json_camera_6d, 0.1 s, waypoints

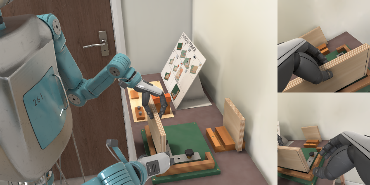R 40 191 886, -6 10 99, 99 -13 7, 34, tips 15 22 125, 21 71 125, 4 71 125. L 61 81 1108, 13 96 23, -98 16 -10, 13, tips 15 -33 124, 21 -60 125, 5 -60 126. Base. Camera 816, -8 -86 -50
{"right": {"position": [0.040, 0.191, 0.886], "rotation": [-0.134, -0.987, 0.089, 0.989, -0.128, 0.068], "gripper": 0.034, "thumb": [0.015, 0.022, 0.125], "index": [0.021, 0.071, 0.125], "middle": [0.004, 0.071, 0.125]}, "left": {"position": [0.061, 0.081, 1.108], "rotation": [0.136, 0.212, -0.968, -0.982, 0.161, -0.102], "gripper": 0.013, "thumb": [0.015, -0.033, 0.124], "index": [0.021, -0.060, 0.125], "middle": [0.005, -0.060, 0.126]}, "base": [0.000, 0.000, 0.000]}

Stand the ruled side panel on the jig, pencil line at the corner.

{"right": {"position": [0.040, 0.191, 0.886], "rotation": [-0.134, -0.987, 0.089, 0.989, -0.128, 0.068], "gripper": 0.034, "thumb": [0.015, 0.022, 0.124], "index": [0.021, 0.071, 0.125], "middle": [0.004, 0.071, 0.126]}, "left": {"position": [0.060, 0.085, 1.108], "rotation": [0.093, 0.218, -0.972, -0.988, 0.140, -0.064], "gripper": 0.000, "thumb": [0.016, -0.051, 0.118], "index": [0.020, -0.049, 0.121], "middle": [0.005, -0.051, 0.122]}, "base": [0.000, 0.000, 0.000]}
